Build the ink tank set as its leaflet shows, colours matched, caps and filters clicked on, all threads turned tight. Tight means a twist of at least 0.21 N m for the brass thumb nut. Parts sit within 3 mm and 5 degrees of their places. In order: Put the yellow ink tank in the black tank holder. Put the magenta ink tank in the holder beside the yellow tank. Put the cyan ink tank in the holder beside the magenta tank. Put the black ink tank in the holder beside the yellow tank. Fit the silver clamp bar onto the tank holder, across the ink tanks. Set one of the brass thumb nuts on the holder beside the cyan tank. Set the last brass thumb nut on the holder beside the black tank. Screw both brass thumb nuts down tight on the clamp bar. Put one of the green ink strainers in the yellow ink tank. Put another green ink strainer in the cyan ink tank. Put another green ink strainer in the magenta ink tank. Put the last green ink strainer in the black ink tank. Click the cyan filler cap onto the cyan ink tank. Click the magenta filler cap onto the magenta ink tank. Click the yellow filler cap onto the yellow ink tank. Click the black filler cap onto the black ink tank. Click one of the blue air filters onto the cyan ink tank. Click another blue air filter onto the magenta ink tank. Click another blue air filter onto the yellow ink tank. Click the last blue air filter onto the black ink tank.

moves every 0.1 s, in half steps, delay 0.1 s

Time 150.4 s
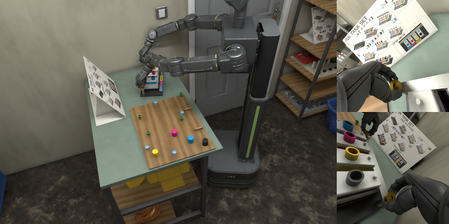C543 R439757663500600500419500441021t513522604i520554606m505556606r492533550l482533544e529693677 L438758591500600499589501545021t513479605i521446606m505445606r492467549l482467545e500692540

R504498499500528500500l500501499 L504498499502526499500t502476492i497512496
R504496499500544500500e507474518 L503496497502542499500l500499499
R504496499500554500500r500501499l500501499 L505498496500554500500r500499499
R504496499500554500500 L503498497500554500500t500477492
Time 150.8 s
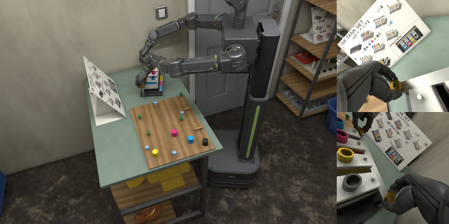C543 R439757663500600500412500453020t512522604i520554605m505556605r492534548l482534543e530692679 L438758591500600500594500533021t514479605i520445606m505445606r491466548l482466543e500691537

R504496499500546500500 L504498499500548500500
R504496499500534500500 L504496499500534500500
Rr499501499
hold
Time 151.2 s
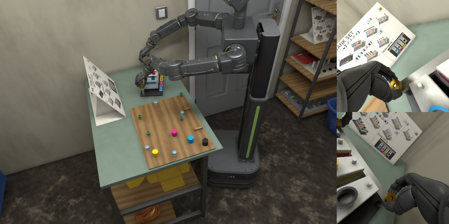C543 R439757663500600500403500475020t512522604i520554605m505557605r492535547l482535543e531687681 L438758591500600499599500510021t515479605i520445606m505445606r492465547l482466543e499690531

hold
Lt498477492r500499500l500499500
R504496499500502500500
hold
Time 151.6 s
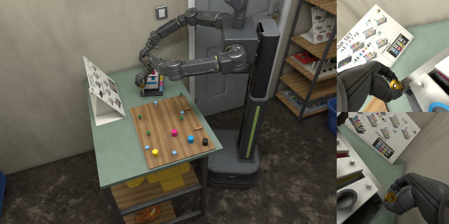C543 R439757663500600500403500477020t512522604i520554605m505557605r491536547l482535542e531686681 L438758591500600499600500508021t514479605i520445606m505445606r492465547l482465543e498690530

hold
L505498496
R504496499500512500500 L505498496500514500500
R504498499500534500500 L505498496500534500500
R504498499500554500500 L503498497502554499500
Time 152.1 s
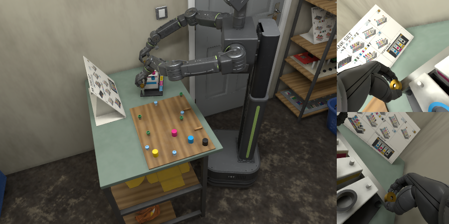C543 R439757663500600500402500478020t512522604i520554605m505557605r491536547l482535542e530685681 L438758591500600499600500507021t514478605i520445606m505445606r492464547l482465543e498690529

R504498499500568500500 L503498497502568499500
R504496499501568502500e482478481 L505498496502566499500t498477492e500494459
R504496499501556502500 L505496496501556502500
R506496501501540502500 L505496496501540502500
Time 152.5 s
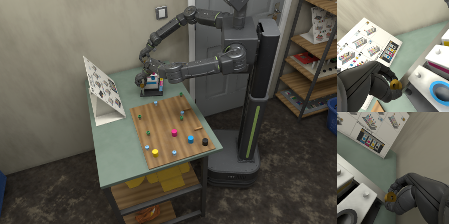C543 R439758663500600500400500508020t512523604i520554605m505557605r491536547l482535542e529682680 L438758591500600500597500477021t514478605i520445606m505445606r492464547l482465543e498690523

R506496501
hold
hold
hold
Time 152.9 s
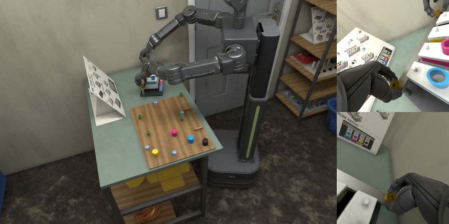C543 R439757663500600500403500524020t511523604i520554605m505557605r491536547l482535542e528681678 L439758592500600500592500461021t513478605i520445606m505445606r492464547l482465543e498689520

Rt504520493i498488496
R506496501500502500500
hold
hold
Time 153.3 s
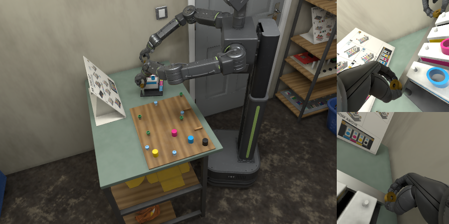C543 R439757663500600500403500525020t512523604i520554605m505557605r491536547l482535542e528681678 L439758592500600500592500461021t513478605i520445606m505445606r492464547l482465543e498689520

R506496501500524500500 L505498496500522500500
R506496501500546500500 L505498496499544498500
R504496499500564500500 L505498496499564498500
R504496499500570500500e470502460 L503498495500570500500t498478492m499514494
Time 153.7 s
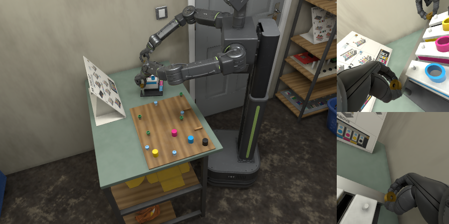C543 R439757663500600500407500536020t512523604i520554605m505557605r491536547l482535542e527681678 L439758592500600500586500450021t513478605i520445606m505444606r492464547l482465543e498689519

R504496499502562499500 L503496495501562502500
R507496499502550499500 L503496495501548502500
R507496499502532499500 L503496495501530502500
hold
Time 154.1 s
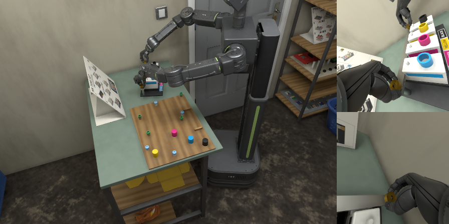C543 R439757663500600500422500563020t511523604i521554605m506557606r491536547l482535542e523681673 L439758592500600500567500425021t513478604i519445606m504445606r492464547l482465543e498691517

hold
hold
Rt505519494m499486495
hold
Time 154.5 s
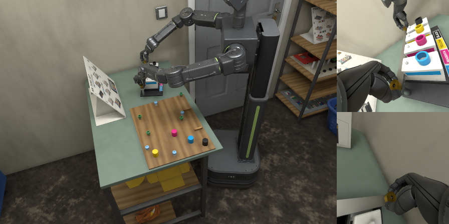C543 R439757663500600500425500566020t511523604i521554605m506558606r491536547l482535542e522681671 L439758592500600500563500423021t513478604i519446606m504445606r492464547l482465543e499691517

R507496499500506500500 L503496495498504501500
R507496499500522500500 L503498495498524501500
R507496499500542500500 L503496495498544501500
R507496499500558500500 L503496495500550500500
